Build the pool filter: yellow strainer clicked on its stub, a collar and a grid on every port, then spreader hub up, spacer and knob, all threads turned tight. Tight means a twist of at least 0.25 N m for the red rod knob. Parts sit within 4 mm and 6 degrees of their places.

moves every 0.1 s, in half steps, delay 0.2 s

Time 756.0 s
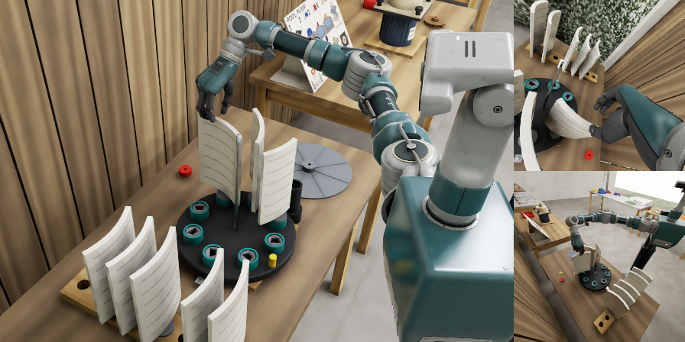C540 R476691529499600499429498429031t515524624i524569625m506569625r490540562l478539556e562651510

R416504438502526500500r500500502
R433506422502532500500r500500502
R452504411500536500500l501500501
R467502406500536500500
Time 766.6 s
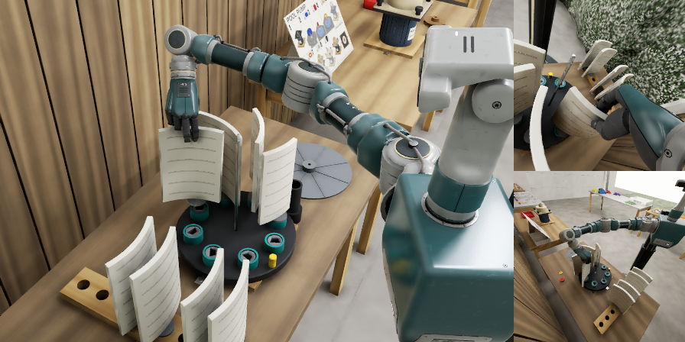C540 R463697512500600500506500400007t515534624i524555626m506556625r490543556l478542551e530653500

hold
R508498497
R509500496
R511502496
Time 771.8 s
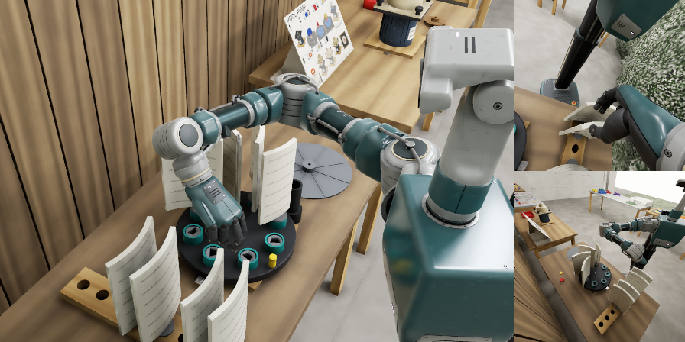C540 R488697424501600500576499435030t515524625i524570626m506569625r490540566l479539560e523658496

R526532418500470500500
R517538448500482500500
R510540474498490500500
R505532493e499508496
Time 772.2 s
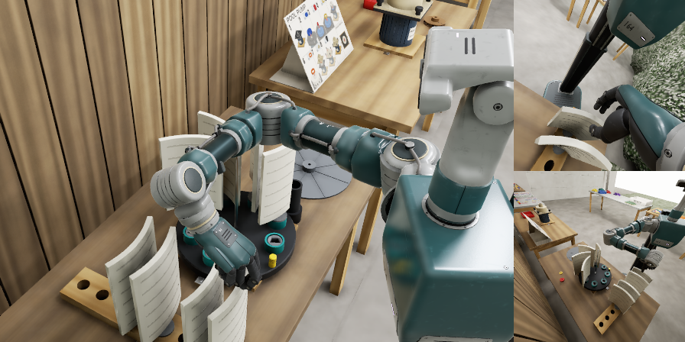C540 R494702405501600500590500456030t515524625i524570626m506569625r490540566l479539560e509663484

R504522497e502504502
R502510498
hold
hold
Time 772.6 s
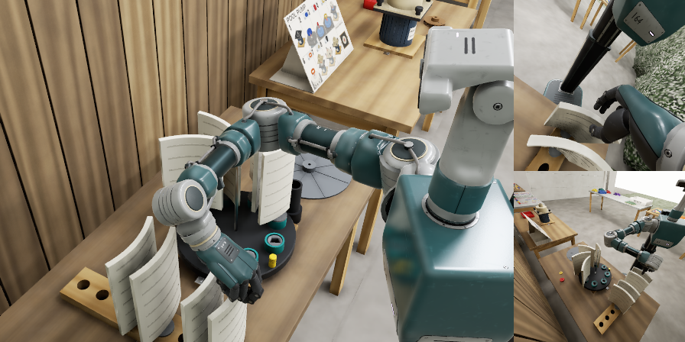C540 R494708404500600499591499458030t515524625i524570626m506569625r490540566l479539560e508665481

hold
hold
hold
R500500500
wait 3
R502508498t500506500i500494500m500495500
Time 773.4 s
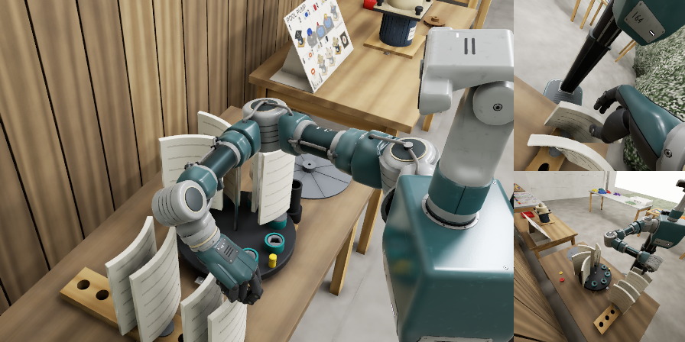C540 R494709404500600499591499458030t515524625i524570626m506569625r490540566l479539560e508666482

R502516500
R502520500t500506500i500494500m500495500
R502520500t500505500i500494500m500495500
R502518498t500505500i500494500m500495500
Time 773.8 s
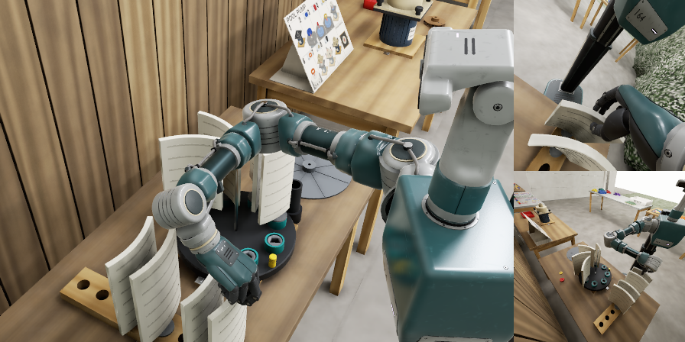C540 R494711404501600499591499458021t515529625i524564626m506565625r490540566l479539560e508666482

R502514498t500505500i500493500m500495500
R502508498t500505500i500493500m500495500
R502504498t500501499i499499499m500495500
Rt501513496i498493497m500496498
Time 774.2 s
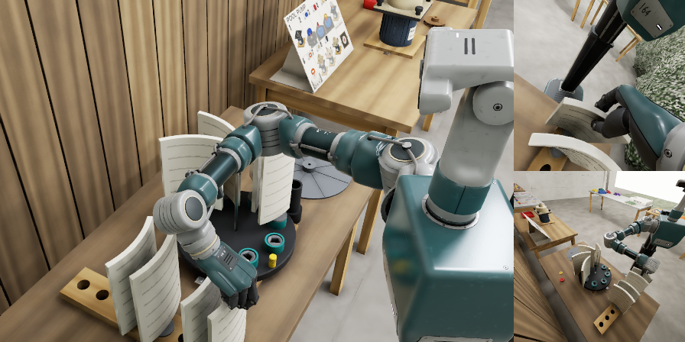C540 R494714404500600499591499458010t515534625i524558626m506559625r490540566l479539560e509668482

Rt505535484i496483492m499487492r500500498l500501498
Rt508550468i494474487m498478486r500500497l501500497
Rt510552463i493471484m498475484r500500497l501500497
Ri493470484r500500497l501501497
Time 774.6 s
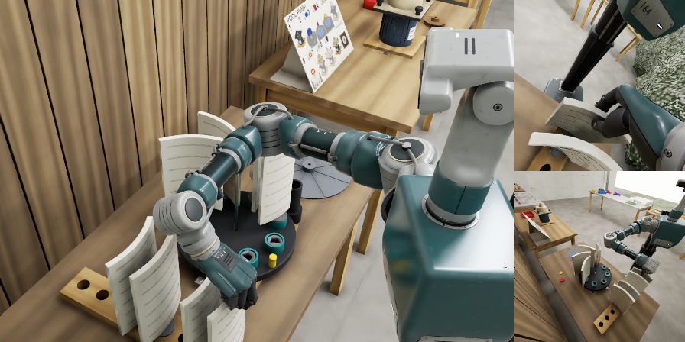C540 R494715404500600499591499458006t515536624i524557626m507557625r490540565l479539558e509669481

Rr500500497l501500498
Rr500500497l500500498
Ri493470483r500501497l500500498
hold
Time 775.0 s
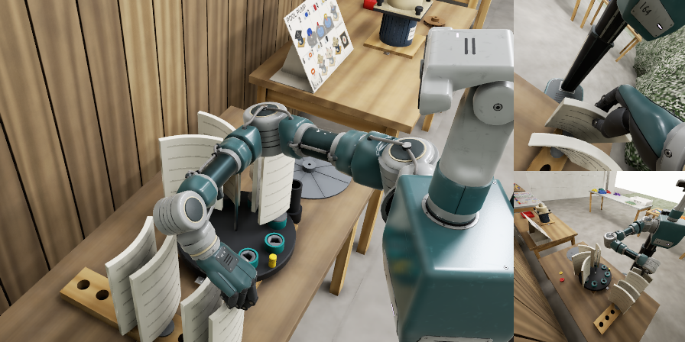C540 R494714404501600499591499458005t514537624i524557626m506558625r490540561l479540555e509669481

Rm499474483r500501497l500501498
hold
hold
Rr500501499l500501499
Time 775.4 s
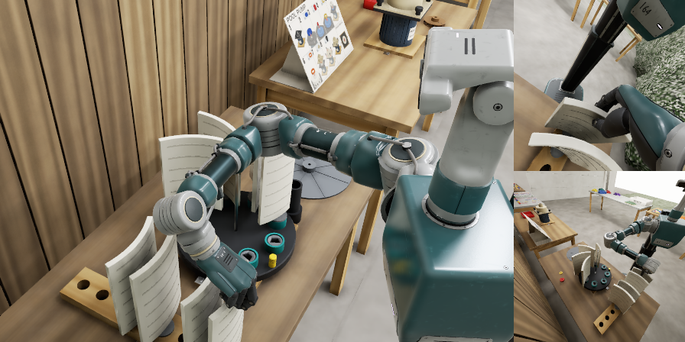C540 R494714404501600499591499458005t514537624i524557626m506557625r490541558l479540552e509669481

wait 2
R504484497r499501499
R504468499
R505456503
R508454509500504500500
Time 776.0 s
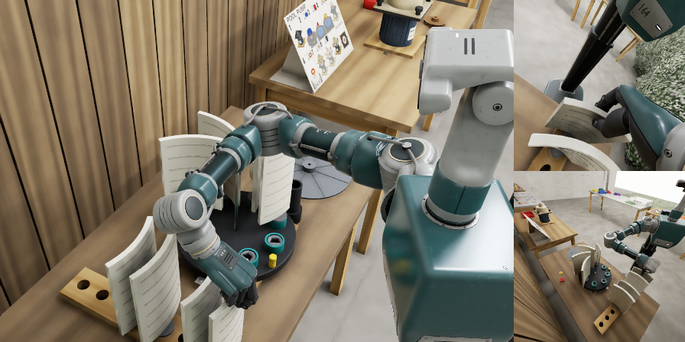C540 R494713404501600500591499458005t514537624i524557626m506557625r490542556l478541551e508668481

R519462529500508500500
R533472551500512500500e553476556
R545478573502518500500
R553480582502524500500
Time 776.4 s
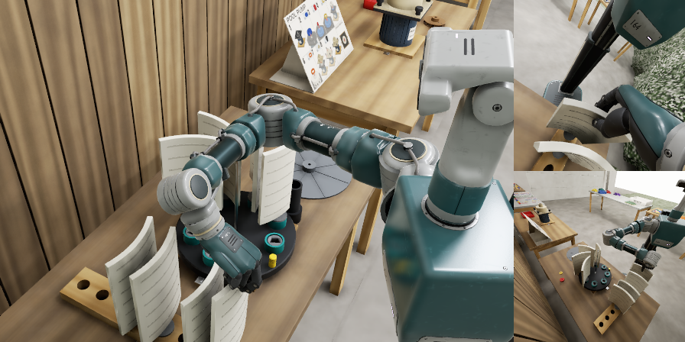C540 R497704409500600499589499454005t514537624i524557626m506557625r489542556l478541551e511665485

R553482584500528500500
R551482582500530500500
R545480579500534500500
R540480576502536500500
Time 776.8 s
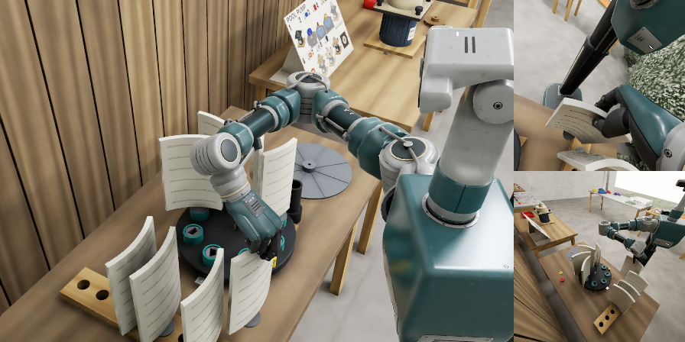C540 R507700427500600499579500439005t514537624i524557626m506557625r489542556l478541551e531659500

R531482574502536500500
R525484573500534500500
R517484572500532500500
R513484571500532500500
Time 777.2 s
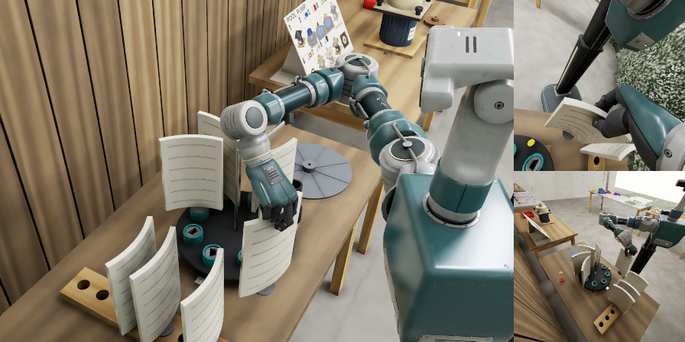C540 R515697443500600500561500420005t514537624i524557626m506557625r489542556l478541551e557652509

R513486571502532500500
R512486569502532500500e574480493
R514488567500530500500
R513488563500528500500
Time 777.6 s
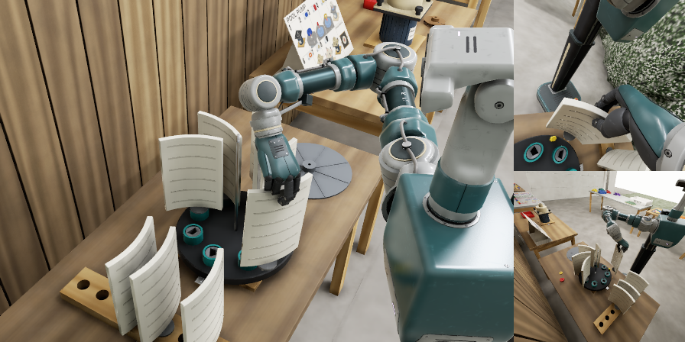C540 R517694459500600500540500408005t514537624i524557626m506557625r489542556l478541551e577645510

R514490554502526500500
R512492547502522500500
R511496539500518500500
R510500533500516500500
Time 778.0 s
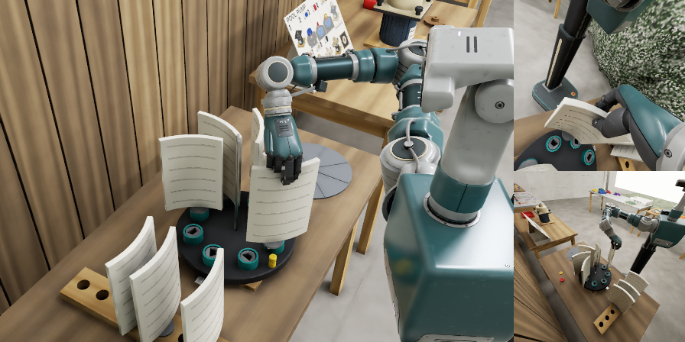C540 R520692472500600500521500402005t514537624i524557626m506557625r489542556l478541551e590642508

R509504527502512500500
R507506519502510500500
R506510511
R503512508500504500500i493469482r500501500
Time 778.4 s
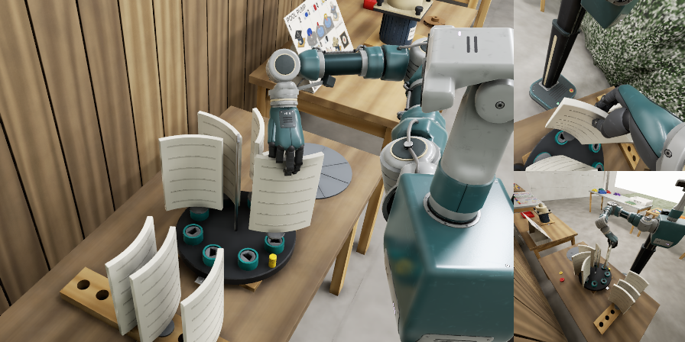C540 R522693480500600500510500401005t514537624i524557626m506557625r489542556l478541551e596640506

R503514504
R502512502500502500500
R500508500
R500504498
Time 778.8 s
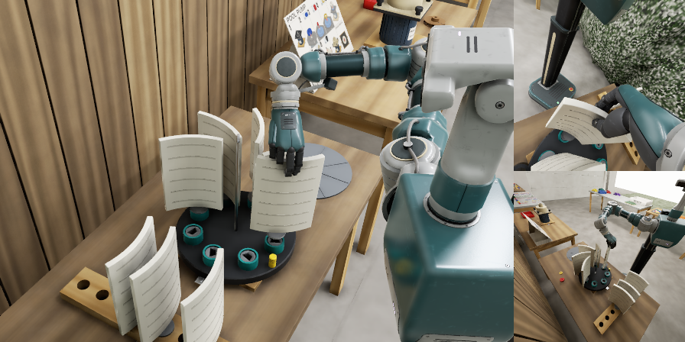C540 R523696482500600500507500400005t514537624i524557626m506557625r490543556l478541551e597639505

hold
hold
hold
R502500498500502500500
